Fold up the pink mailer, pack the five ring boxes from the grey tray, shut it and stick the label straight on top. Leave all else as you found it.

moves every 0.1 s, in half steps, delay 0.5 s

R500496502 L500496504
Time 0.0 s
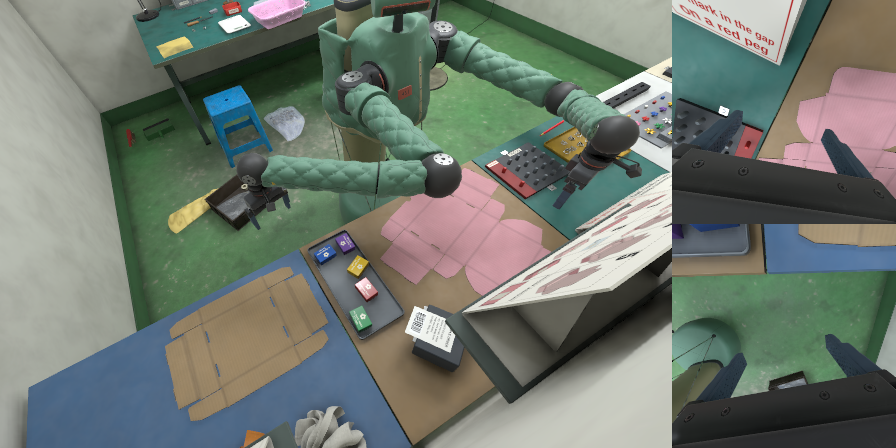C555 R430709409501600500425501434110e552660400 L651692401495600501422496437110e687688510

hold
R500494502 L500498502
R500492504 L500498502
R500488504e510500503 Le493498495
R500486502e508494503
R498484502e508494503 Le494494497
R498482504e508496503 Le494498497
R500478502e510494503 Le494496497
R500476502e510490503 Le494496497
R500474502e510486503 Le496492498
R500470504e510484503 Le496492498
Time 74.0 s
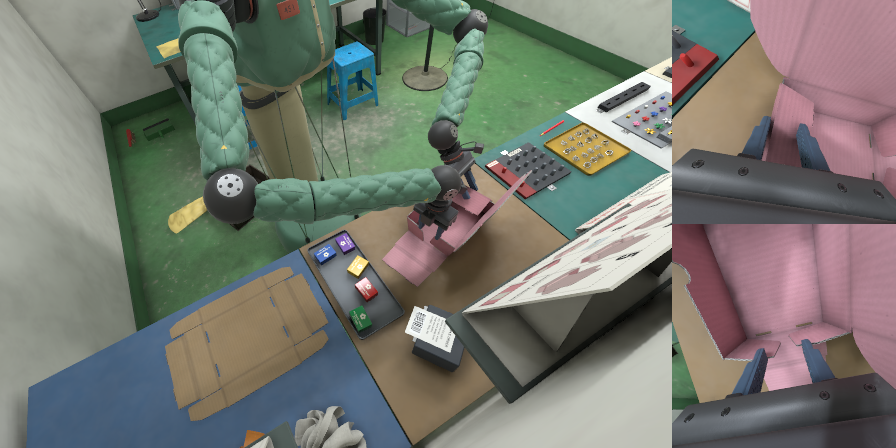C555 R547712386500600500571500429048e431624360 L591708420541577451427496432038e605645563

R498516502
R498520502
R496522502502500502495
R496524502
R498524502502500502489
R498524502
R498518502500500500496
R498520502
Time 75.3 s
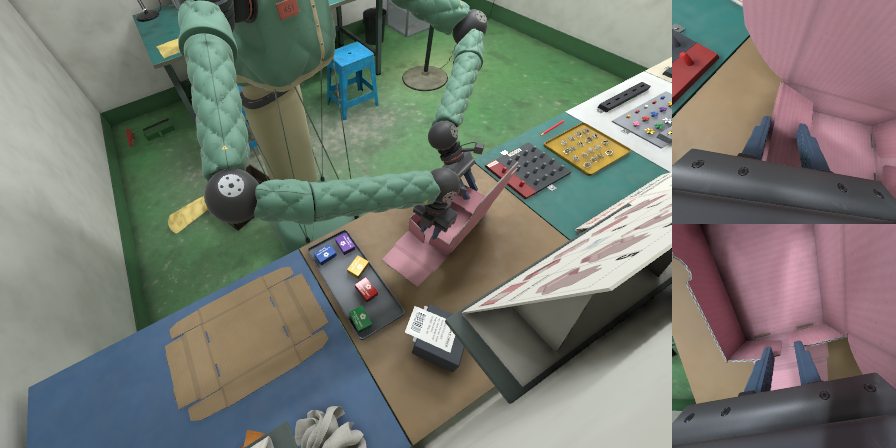C555 R547714386500600500571500429029e431625360 L591709420541577452427496432037e605645563

L513522509511510507503
L513526507510504503500e503492486
L505526506508496495488
L505530506
L500524502504498496494
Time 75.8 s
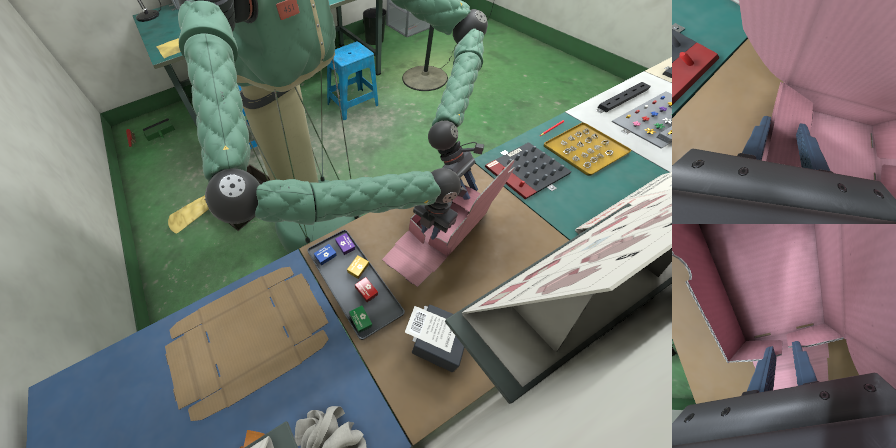C555 R547714386500600500571500429024e432625361 L591709420541577452427496432037e605645563

R498512502 L500516502
L500514504
L505510508500500500500
L509508511500500500495
L507502509
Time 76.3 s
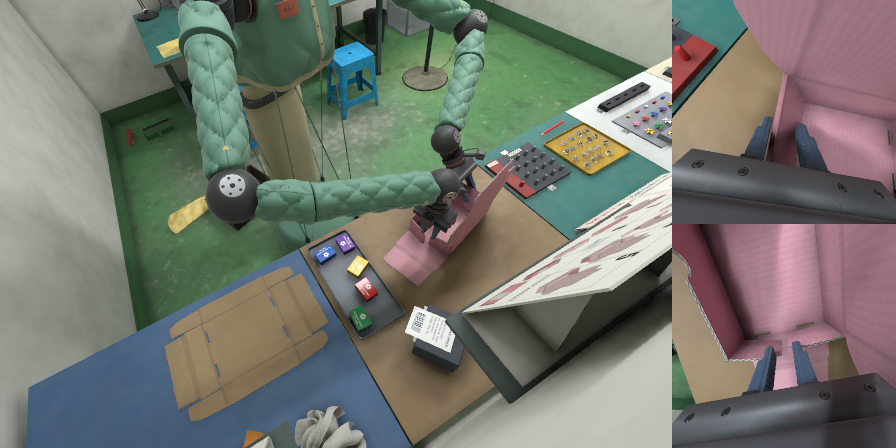C555 R547714386500600500571501430024e432625361 L593716421540581456425500433028e605645562

L505498506500500500490
L502494504
L502492504500500500492
L502492504498502502500
L498492500498504502500
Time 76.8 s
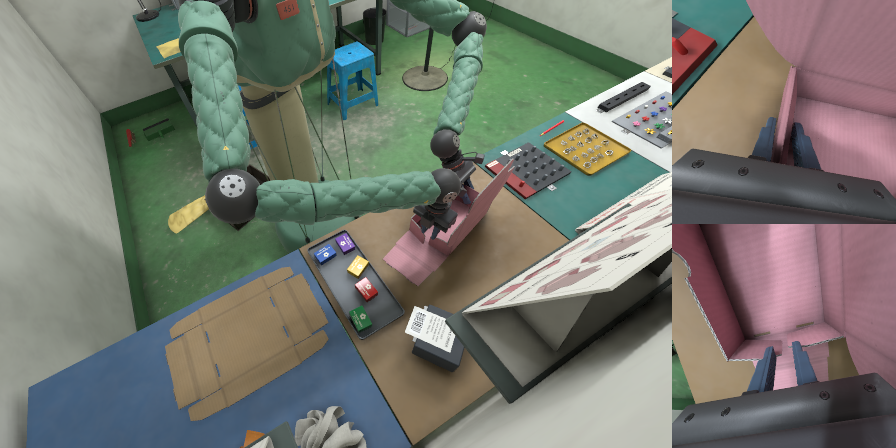C555 R547714386500600500571500430024e432625361 L594719422540581456425501433024e605646563

L498494500498504502500
hold
L498496502
hold
hold
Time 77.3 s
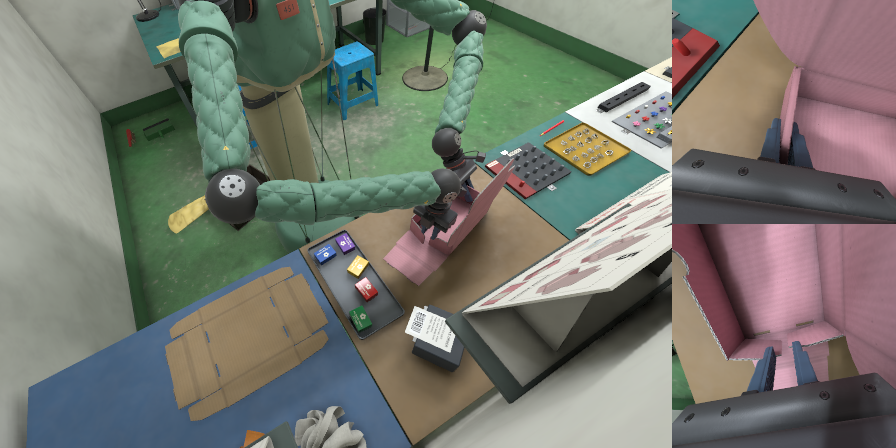C555 R547714385500600500571500429024e432625361 L594718423539581455425500434010e605646564

L498494500
hold
hold
hold
L496508502500500500500
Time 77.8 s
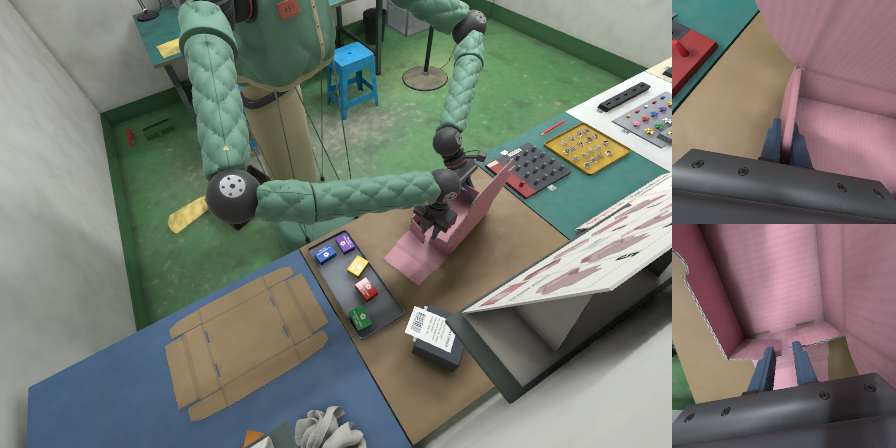C555 R547714385500600500571500429024e431625361 L595718423539581455425499434010e605646564

L496518502502498498500e494508482
L496522502e494508482
L498524500502500500505
R496512502502500500500 L498530500
L500528500502500500497
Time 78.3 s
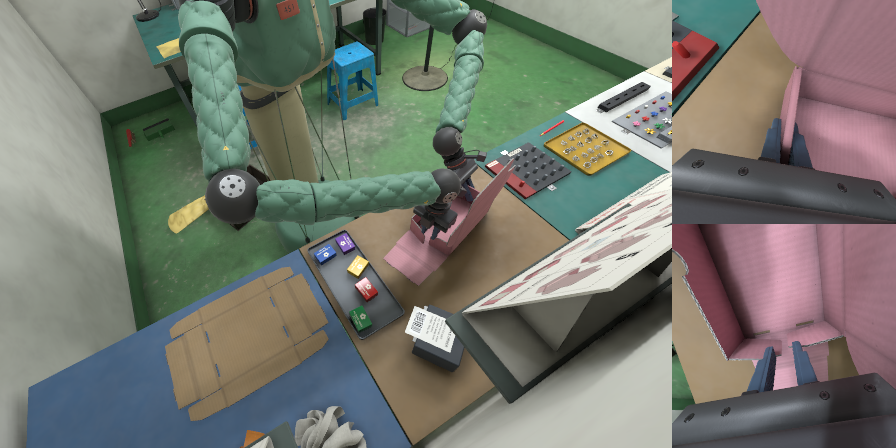C555 R547714386500600500571500429024e432625361 L595718423539580455425500434010e605646564

L500524502
L502524500
hold
L502524500
hold
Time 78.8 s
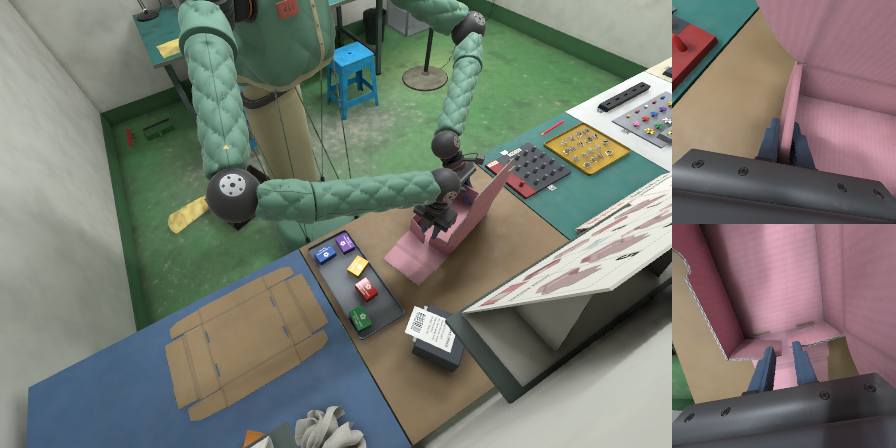C555 R547714386500600500571500430024e432625361 L594721423539581456425501434014e605647563

hold
hold
hold
L502506500
L502492498
L502488498
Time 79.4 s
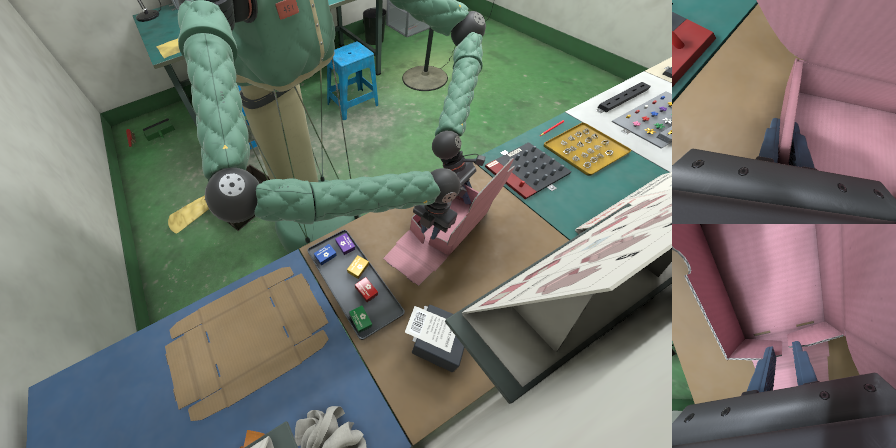C555 R547714386500600500571500430024e432626361 L594721423538582457425500434013e605647563

L500488498
hold
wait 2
L496498502498500498495
hold
hold
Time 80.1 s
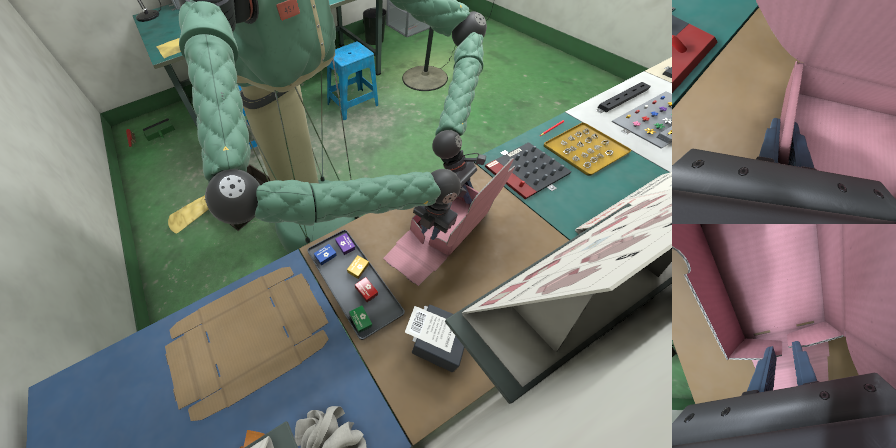C555 R547714385500600501571501430024e431625361 L595720422539581457425501434012e605647563

L496498500500500498500
hold
hold
hold
L498506500
L498514502e495506486
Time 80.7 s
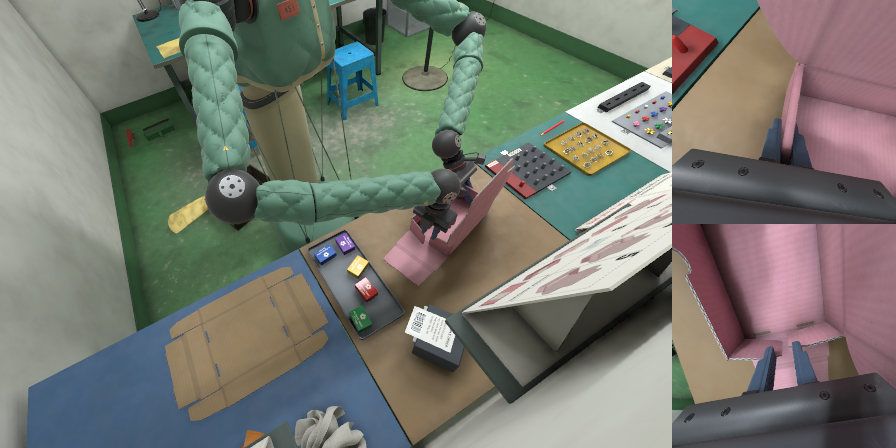C555 R547714385500600500571500430024e431625361 L595720423539581457425501433009e605647563

R498512502 L498520502e495508486
L498528502e491512487
L498532502
L498536502
L498536502
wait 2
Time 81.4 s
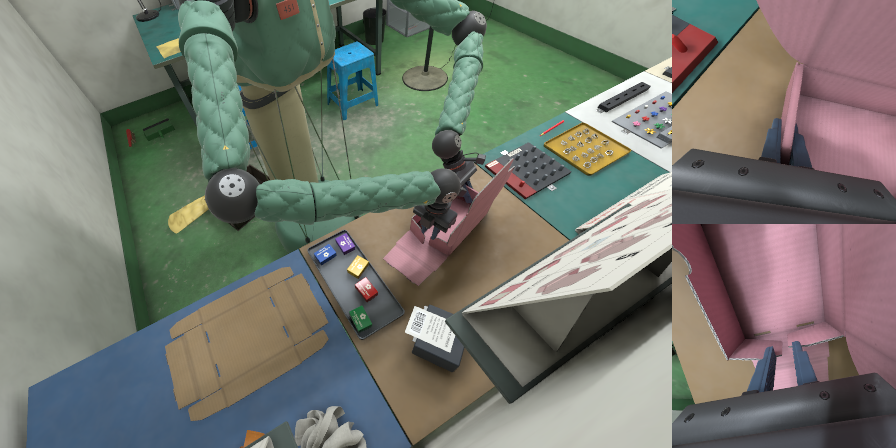C555 R547714386500600500571500430024e431625361 L595720423539581456425500434009e605646563

L500498500500500500500
hold
hold
hold
hold
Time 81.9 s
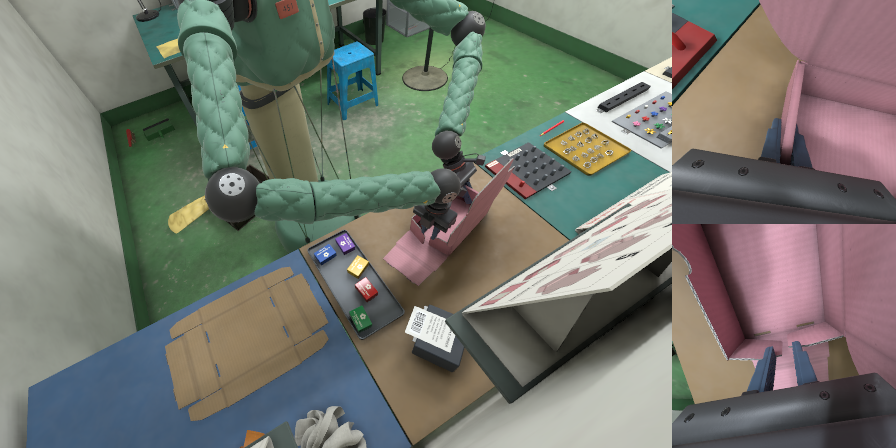C555 R547714386500600500571500430024e432625361 L595721423539581457425500434009e604647563

L498496502500500500500
hold
hold
hold
L498498502500500500504
hold
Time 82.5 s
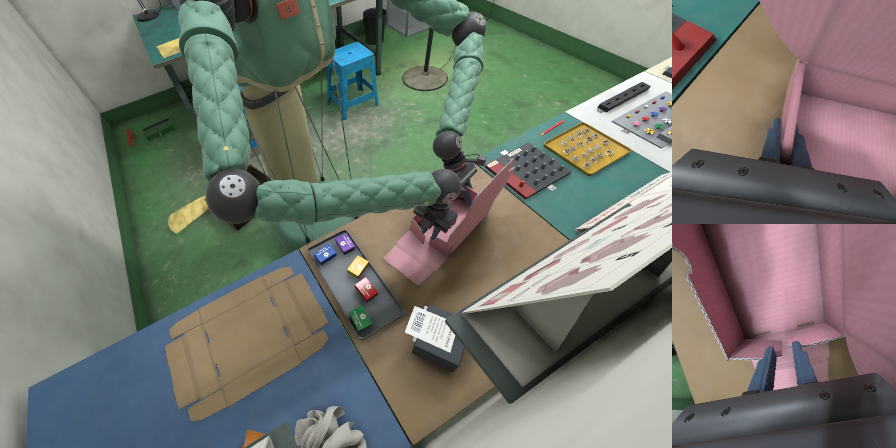C555 R547714385500600501571501430023e431625361 L595721423538582457425500434009e605647563

L498500502
L498516502500500498497
L498532502498498496500
L498532504
hold
L498528504497500494500
hold
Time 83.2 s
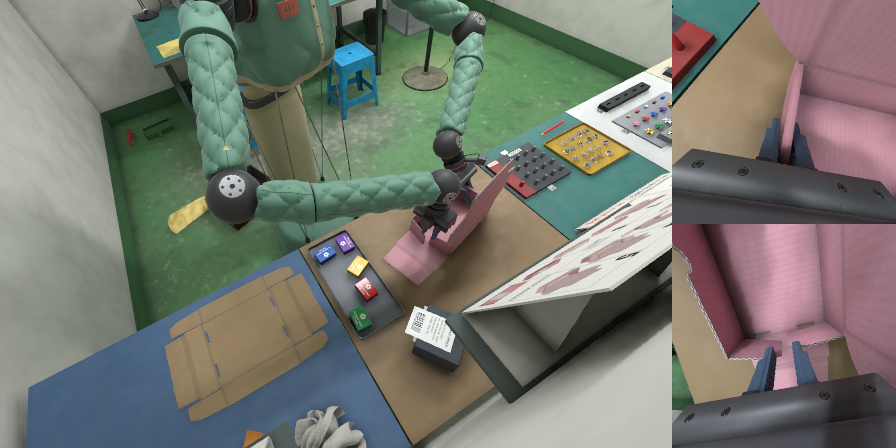C555 R547714385500600500571500430024e431625361 L595721423538582457425500434013e605647563

hold
hold
R496480504 L505508493493502493503
R492448505502504500476 L511492489
R480426496504522502500 L513482487491502491500e501496492
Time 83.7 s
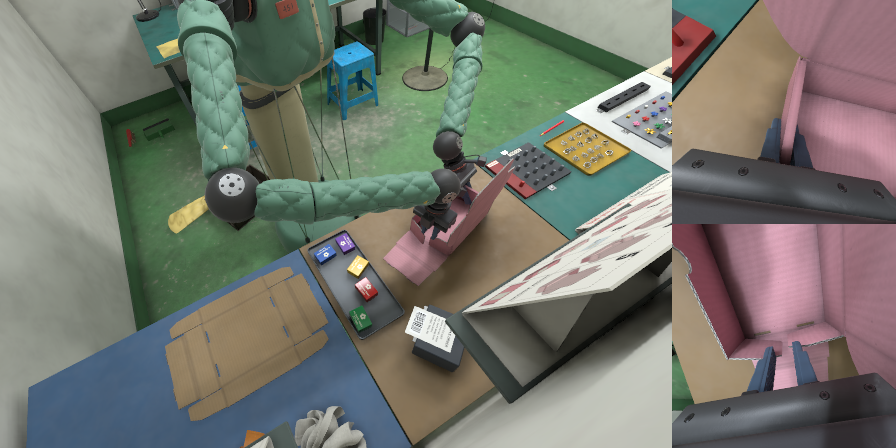C555 R547714385500600500571500430024e432625361 L595722423537583459426501433010e604647562

R460424484509542505500 L506478495493500491493
R449436472512558505500 L498482502495500494487
R449450468514564505500
R453466464517564507500e459494494
R460474457521564506500
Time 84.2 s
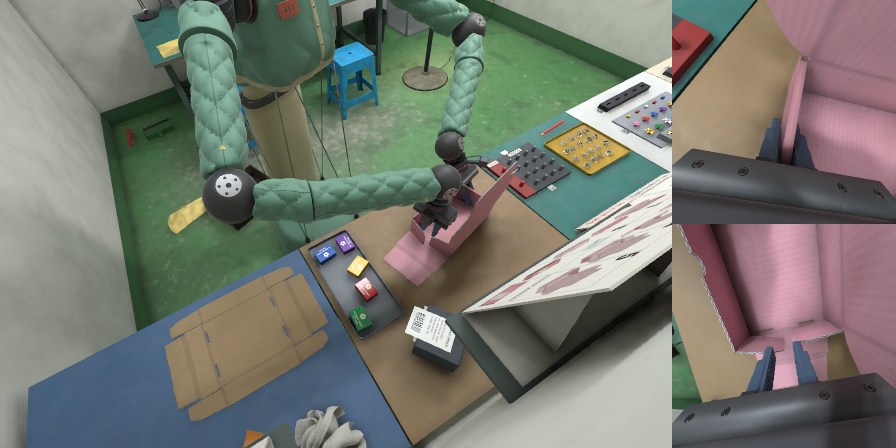C555 R547709386500600501569501428025e430624360 L596721421537583458425500434013e604647562

R467482449524564502500
R475488450526562500500
R477494444528562497500
R479502448530560495500
R479514450533556489500e455526510 L500498504494500505500
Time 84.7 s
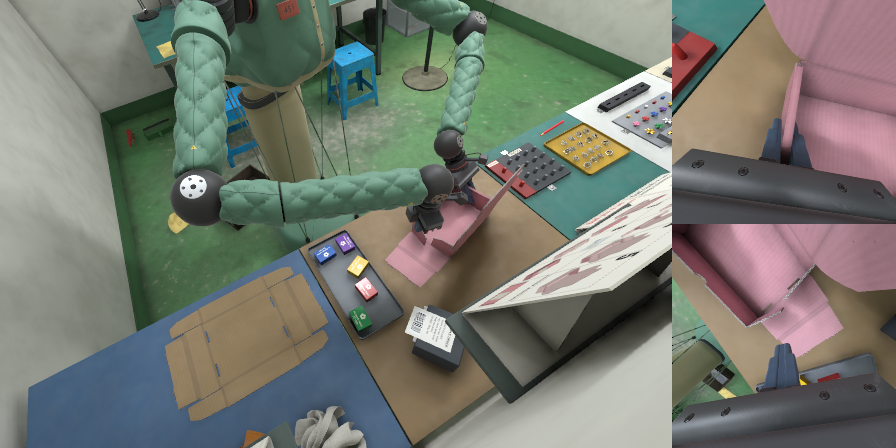C555 R535694378499599516517516403000e414619356 L596719421539581456425501434009e605646563

R478528452537554485500e451534514 L503498506489500509500
R474548458540550480500e450546521 L505496506485500513500
R471566466540546474500 L503496506485500515500
R476580480538538472500 L503496506485500515500
R488582495534532475500 L503498506487500513500
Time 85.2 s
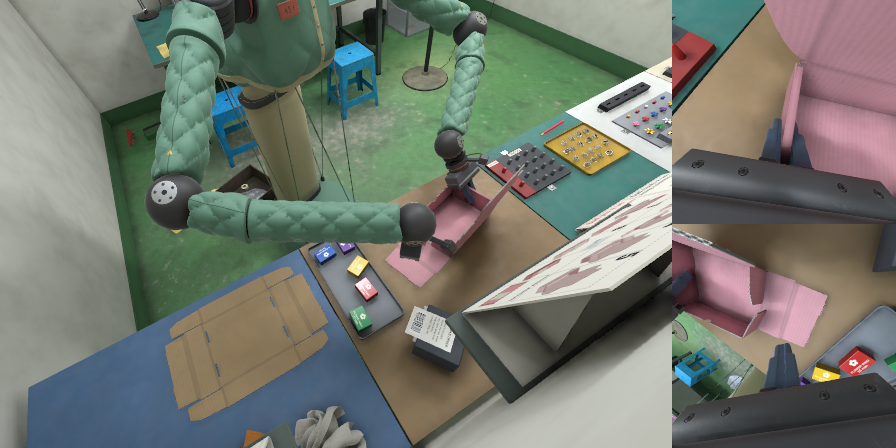C555 R532693366517591538468541415000e399623357 L596719421538581455425499434009e605646563

R518568522520520482500 L502500504491500507500
R544544544507508491500 L502498502496500502500
R555518553e553528507
R544504546
R527496528
